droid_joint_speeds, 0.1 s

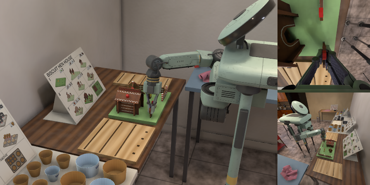R joints 91 106 -75 128 -60 86 128, 550 -96 63, -1 17 -98, -100 -3 0, 6. Torso joints 556. Base. Camera 116 1370 926, 29 -85 -45, -95 -33 1

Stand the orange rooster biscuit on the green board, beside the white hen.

[0.00, -0.02, -0.05, 0.02, -0.04, -0.03, 0.00, 0.94, 0.000, 0.000, 0.000, 0.00]
